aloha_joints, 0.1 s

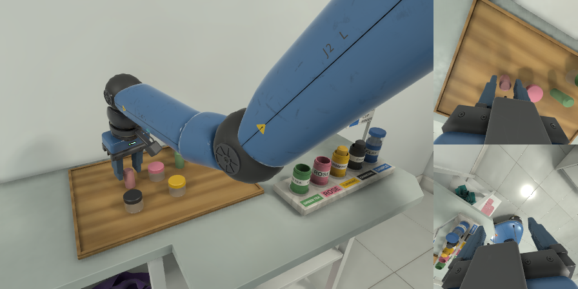R joints 0 38 77 0 -115 10, 637 -213 205, 0 0 -100, -17 -99 0, 94. L joints 50 29 65 0 -80 -2, 457 660 60, 16 18 -97, 74 -68 0, 39. Torso joints 764. Base. Camera -103 397 475, 86 6 -51, 8 -100 1
[0.869, 0.506, 1.141, 0.007, -1.399, -0.040, 0.41, -0.004, 0.667, 1.347, 0.000, -2.012, 0.175, 1.00, 0.764, 0.000, 0.000, 0.000]

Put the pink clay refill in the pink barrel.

[0.873, 0.509, 1.136, 0.016, -1.399, -0.043, 0.24, -0.004, 0.667, 1.347, 0.000, -2.012, 0.175, 1.00, 0.764, 0.000, 0.000, 0.000]
